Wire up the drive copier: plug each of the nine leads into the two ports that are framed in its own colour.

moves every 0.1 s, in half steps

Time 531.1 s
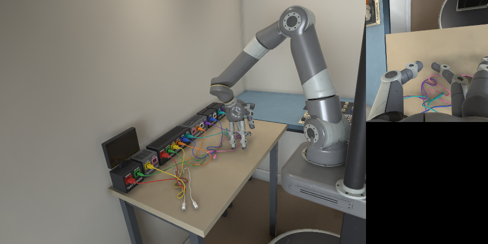C523 R562649547548587513446541427020t500478676i530625657m500521678r470625657e595527498

R529500480
R529500480
R529500483
R531500481
R529498480
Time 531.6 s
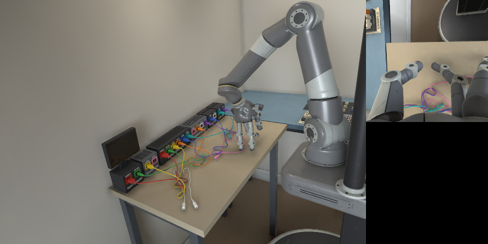C523 R571649541548587513446541427020t500478676i530625657m500521678r470625656e599523490

R529498480
R529500480
R528500481r500499501
R527500483
R523500485
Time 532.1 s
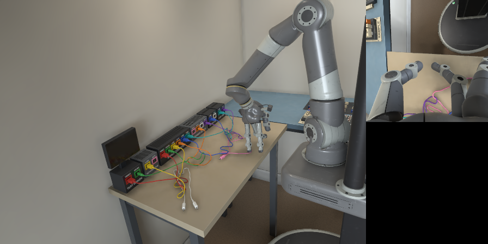C523 R578649536547587513445541427020t500478676i530625657m500521678r470625657e601521481

R512494492
R500486500
R496476505
R496468505
R496462502
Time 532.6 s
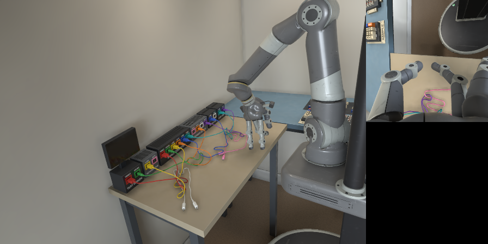C523 R579644535548587513446541427020t500478676i530625657m500521678r470624657e603520475

R500460500
R500468500
R500478500
R500490500
hold
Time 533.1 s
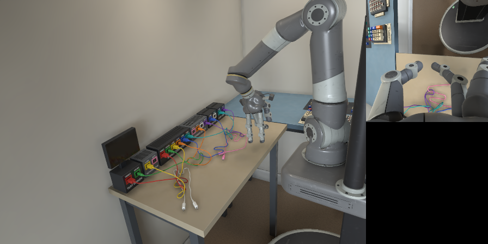C523 R579636535548587513446541427020t500478676i530625657m500521678r470624657e604520469

hold
R485502496497490503500
R466504488497480507500
R447506480494468513500r500501500
R430510475491458518500
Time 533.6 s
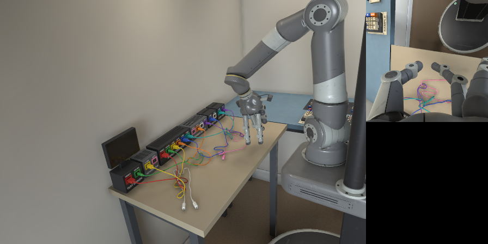C523 R572637533541590517455536418020t500478676i530625657m500521678r470625657e604519466

R414512469486448520500
R402514465484442523500
R395514464481438523500
R394516466478438521500
R396516470475442518500
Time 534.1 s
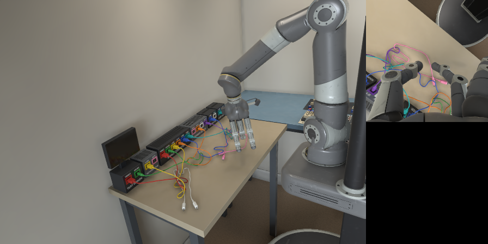C523 R545641523513598516501516401020t500478676i530625657m500521678r470624658e604519466

R403514473476446517500
R421512477480454512500
R437512483484466507500e481510559
R458514489488478506500e488508550
R478514495493488505500
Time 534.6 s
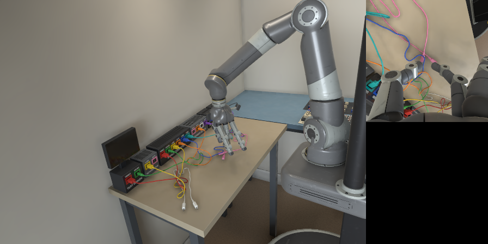C523 R524645517501600501538501407020t500478676i530625657m500521678r470624658e598522481

R490508497497494503500
hold
hold
hold
hold
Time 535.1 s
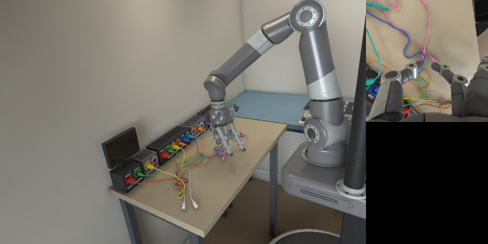C523 R523646517500600500540500408020t500478676i530625657m500521678r470624658e597522483

hold
hold
Re507502513
hold
Re509504520
Re513504526
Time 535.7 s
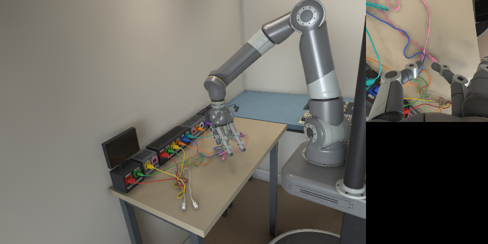C523 R523646517500600500540500408020t500478676i530625657m500521678r470624658e599522486

Re512504523
Re511506524
R500500500e513508526
Re513508528
Re515508533
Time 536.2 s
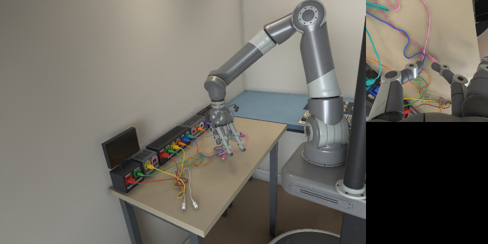C523 R523646517500600500540500408020t500478676i530625657m500521678r470624658e603524493

Re515510535
Re515512535
Re515514538
Re517518539
Re517520542
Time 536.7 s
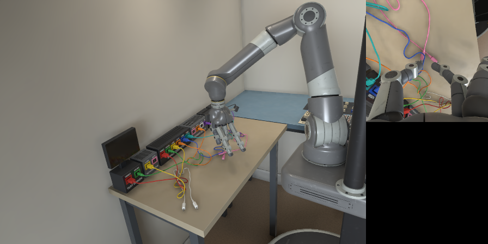C523 R523646517500600500540500408020t500478676i530625657m500521678r470624658e607528503

Re516520544
Re516522544
Re516524544
Re513526544
Re512530546
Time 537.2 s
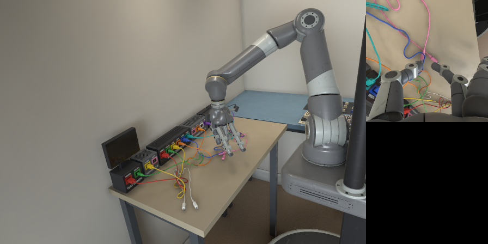C523 R523646517500600500540500408020t500478676i530625657m500521678r470624658e612534515

Re512532546
Re512534546
Re510536544
Re509536543
Re507538542
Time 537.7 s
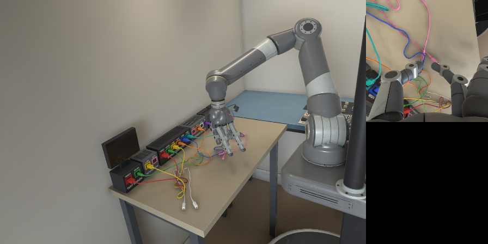C523 R523646517500600500540500408020t500478676i530625657m500521678r470624658e616544528

Re506540541
R504498501e509530528
R510492503e514510508
R523490506
R538494513
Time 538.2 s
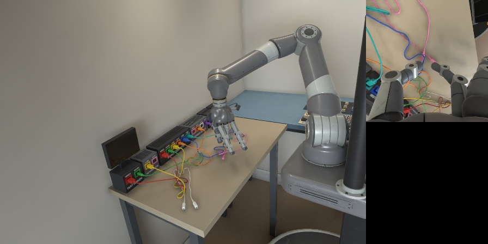C523 R526645518500600500540500408020t500478676i530625657m500521678r470624658e620549533

R547500515
R546502514
R535512510
R522524508
R510534503
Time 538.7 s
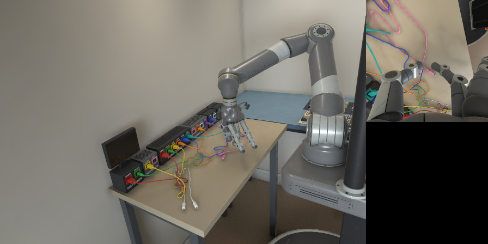C523 R536647521500600500540500408020t500478676i530625657m500521678r470624658e630550532

R503536500
R500534500
R500528500
R500522500
R500520500e496512512
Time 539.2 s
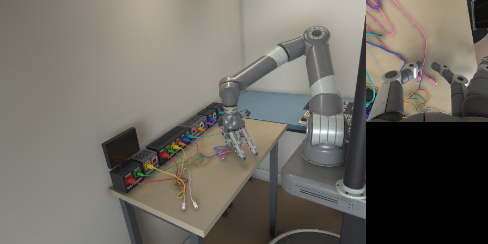C523 R536656521500600500540500408020t500478676i530625657m500521678r470624658e628552534

R500516500
hold
R507500498
R517500498
R522500498
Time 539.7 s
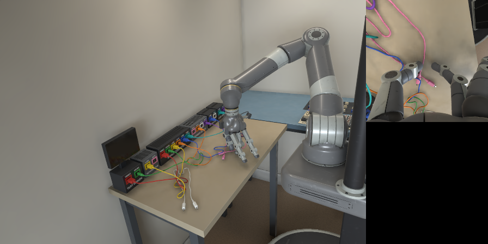C523 R538658521500600500540500408020t500478676i530625657m500521678r470624658e629553535

R525498497
R527500496
R527500496
R527500496
R527500496
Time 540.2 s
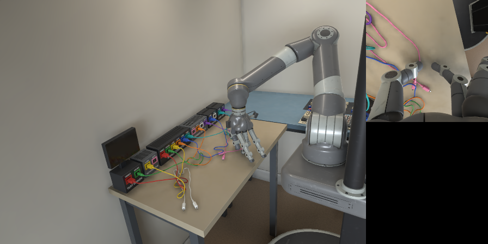C523 R546658520500600500540500408020t500478676i530625657m500521678r470624658e637553532

R525500494t500499500
R526500493
R526500493
R526500490
R523500490
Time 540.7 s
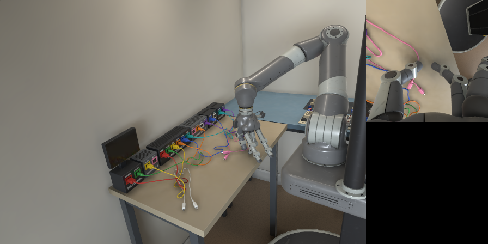C523 R553658518500600500540500408021t500477676i530625657m500521678r470624658e644553529

R526500490
R526500490
R526500490
R523500490e527512496
R523500490e527520501
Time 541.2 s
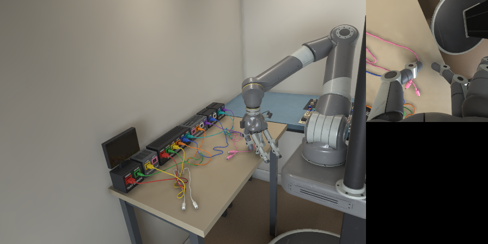C523 R560658515500600500540500408021t500476676i530625657m500521678r470624658e652554526

R517496495e520514501
R504488498e508504499
R494478501
R493468502
R492470501500496500500
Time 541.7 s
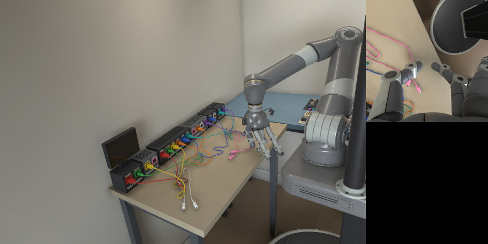C523 R561653515500600500540500408021t500477676i530625657m500521678r470624658e655555525

R483482499500488500500
R468492498498478499500
R454496496498470499500
R447500496500466500500
R445500495502464501500
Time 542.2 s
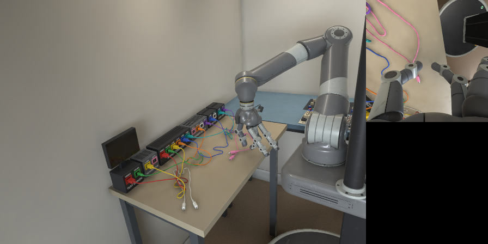C523 R551651514500600499560499420021t500477676i530625657m500521678r470624658e645554530

R444500496502462501500
R444500496500462500500
R445500495499462502500
R447498496499462502500
R447498496502462501500
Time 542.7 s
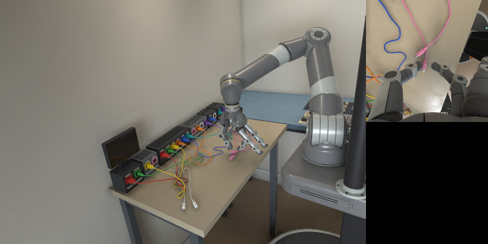C523 R536650513500600499585499447021t500477676i530625657m500521678r470624658e628554536

R444500496502464501500
R453500495500470500500e453512516
R467500496499476502500e469512513
R481500498500486503500
R493498499
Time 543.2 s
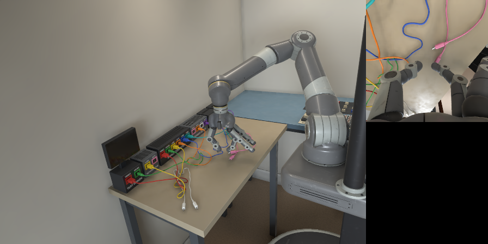C523 R525650512500600500596500471021t500477676i530625657m500521678r470624658e616555539

R500500500500500500500
R500500500
R500500500
hold
hold
hold
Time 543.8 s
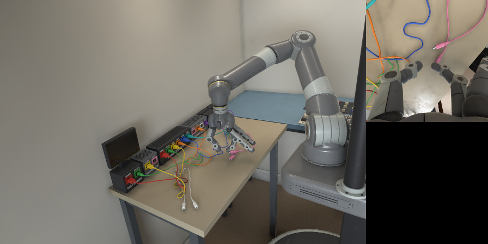C523 R525650512500600500596500471021t500477676i530625657m500521678r470624658e616555539

R508504499500510500500
R517508495500520500500
R522510495500526500500
R524512496500530500500
R524510496500530500500
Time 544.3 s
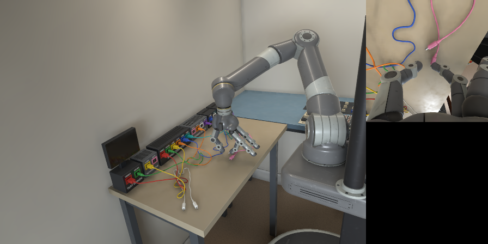C523 R529653511500600500588500453021t500477676i530625657m500521678r470624658e620554538

R524512496500528500500
R519516495500524500500e514506501
R515520497500520500500
R508520499
R504518498500502500500
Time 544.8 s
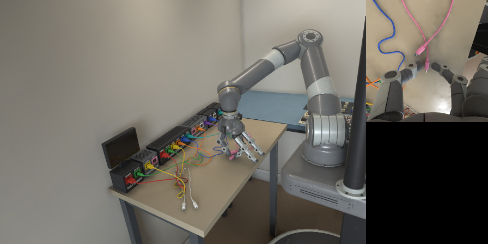C523 R534657510500600500577500437021t500477676i530625657m500521678r470624658e623555538

R500512500
R500504500
hold
Rt500502500i500499501m500496499
Rt500506498i500496504m500490497r500497502
Rt500511496i500492507m500484494r500493506
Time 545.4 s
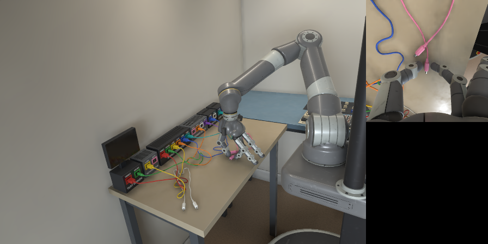C523 R534659510499600500577501436015t500478675i530624658m500517676r470622659e623555538

Rt500502501i500501499m500500502r500502498
Rt500500501i500503497m500501501
Rt500509497i500501499m500485494r500504497
Rt500518491i500496503m500471484r500498502
Rt500522489i500493505m500469482r500493505
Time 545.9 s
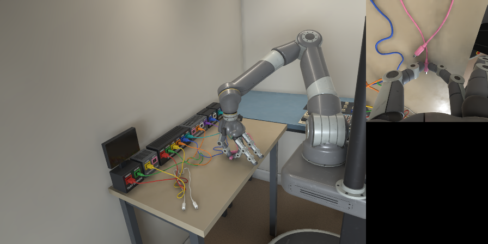C523 R534659510500600500577500436006t500482674i530618662m500511675r470620661e622555538

Rt500523489i500493505m500469483r500491507
Ri500496503m500470484r500492506
Rt500522490i500499501r500492505
R500498500r500494504
R500484500r500495503
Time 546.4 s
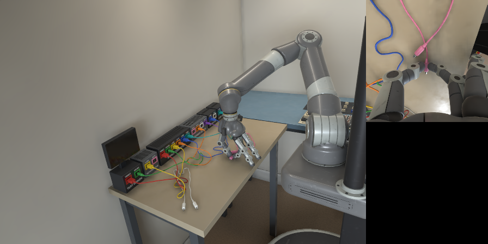C523 R534659510500600500577500436005t500483674i530608670m500511675r470607670e622555538

R499468502500502500500m500469483r500494503
R493452499500510500500
R484442497500520500500i500499500r500496502
R474434494500536500500r500495502
R462432493498548499500e475472480
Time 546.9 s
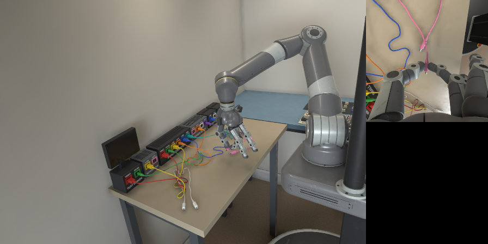C523 R530645509499600500566500425005t500483674i530607671m500511675r470600674e623550533

R452436490498554499500i500495503r500496502e462472480
R445444489498554499500i500493504r500497501e452472477
R436464484497550497500e439482484
R427488482494546498500
R414506479491546498500i500497501
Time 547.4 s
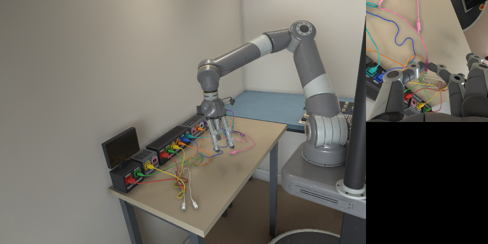C523 R514633506501600497521497402005t500483674i530601674m500511675r470595676e608544528

R403516473490546500500
R395522472489548501500i500497501
R392524472487552503500i500496501e410536513
R390524471488552506500e417540510
R392526472489552507500e423538503
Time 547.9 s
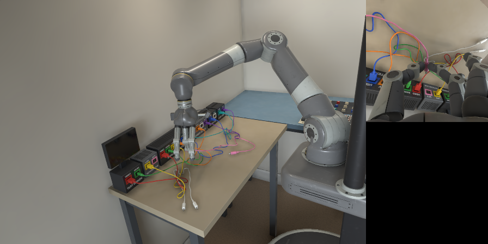C523 R485638497497599486473486405005t500483674i530595676m500511675r470595676e581551530

R400522474491548508500
R412520478491540508500
R427522492494530508500
R435526507496520505500
R452524515497510503500
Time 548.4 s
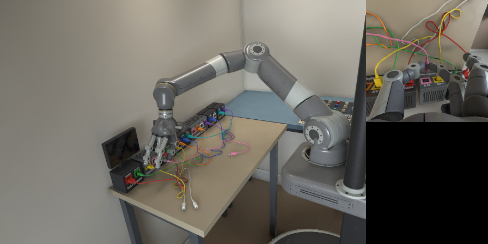C523 R461644494488598482443478421005t500483674i530594676m500511675r470595676e564560527

R471520517
R488510511
hold
hold
Rt500522489m500470484
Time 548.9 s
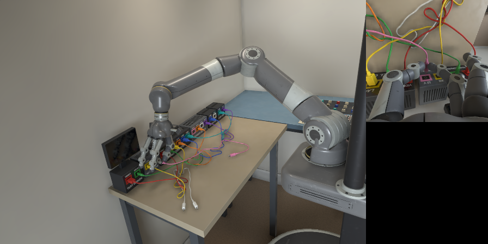C523 R457647496487597482442478422005t500483674i530594676m500511675r470595676e562562528

Ri500511494r500513493
R500500500i500515492r500515492
Ri500515491r500515491
Ri500515490r500515490
Ri500512492r500513490
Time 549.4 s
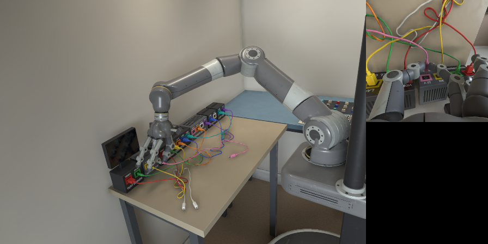C523 R457647496487597482442477422005t500483674i530612666m500511675r470613666e562562528

Rr500510493
Ri500506496r500507495
Ri500506495r500505496
hold
hold
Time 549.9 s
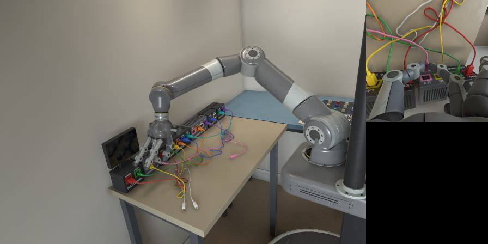C523 R457647496487597482442477422005t500483674i530624657m500511675r470624658e562562528

hold
R492502507
R486504512
R484502510502498501500
R489500507
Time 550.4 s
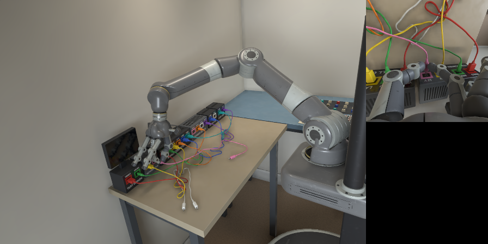C523 R455647498487597482443478421005t500483674i530625656m500511675r470622659e560564527

R492498507e495510503
R492500507
Ri500502499r500505495
hold
Rr500505495
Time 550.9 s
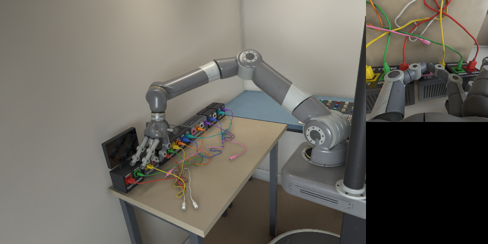C523 R453647499486597482443478421000t500488672i530627655m500505673r470623658e559565528

Rr500505495
hold
hold
R507490501500498500500t500488504i500498502m500517505r500502498
R517482501500494500500t500487504
R533486504501486498500
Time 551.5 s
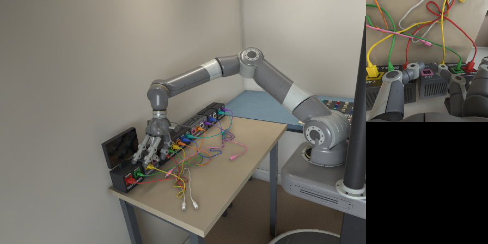C523 R456645499487598482446478419015t500480675i530625657m500518677r470624658e561564528

R547496505503480497500r500502498
R566500510505472497500t500498501
R585498512505464497500r500502498
R599498511507458495500e567474518
R608500513508454496500t500501500m500499500e573474515
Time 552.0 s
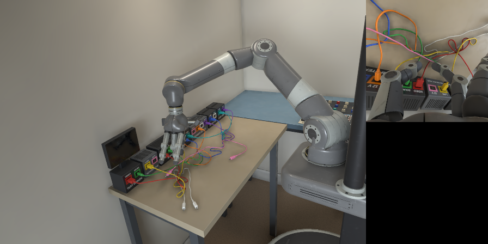C523 R478645502495599485475484404022t500476676i530625657m500522678r470624658e575557532

R611500512508452496500e579470510
R612500514508454496500e582470504
R612500514510454498500e585472499
R612500514510452498500
R612500514508452499500
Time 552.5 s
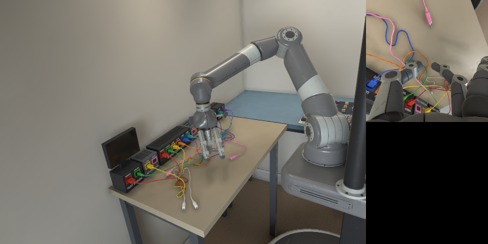C523 R510645506500600493520493402021t500477676i530625657m500521678r470624658e599549533

R608500513508454499500
R598498512506460499500
R582500510506466499500e581502496
R565510509506472499500e564508500
R549518506503480500500e546508501
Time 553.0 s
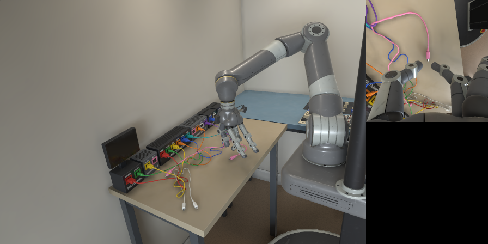C523 R533646509500600500552500415021t500477676i530625657m500521678r470624658e624547531

R530524504501488498500
R514526501500494500500
R503518500
hold
hold
hold
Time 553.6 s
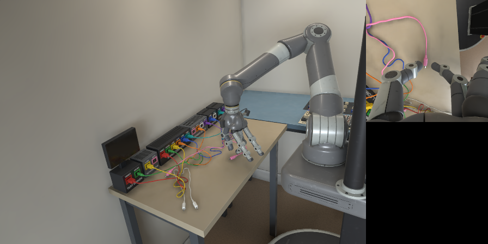C523 R536650509500600500555500417021t500477676i530625657m500521678r470624658e627549532

hold
R499512502501502498500
R496524502501504498500
R494528501500504500500
R496526502
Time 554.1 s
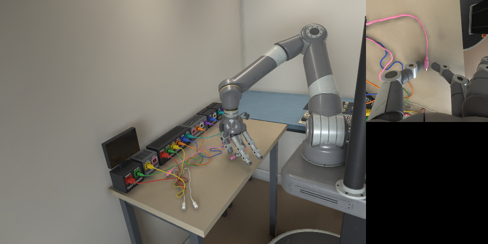C523 R535656509500600500553500415021t500477676i530625657m500521678r470624658e624549533

R499524502
R500520500
hold
R501504498
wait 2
Rt500505500m500496500r500501499
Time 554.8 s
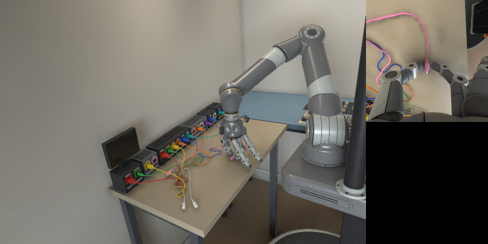C523 R535658510500600501553501415020t500477676i530625657m500521678r470624658e622550534

hold
Rm500495500
Rt500505500m500495500
Rt500505500m500495500
R501500498t500505500m500495500
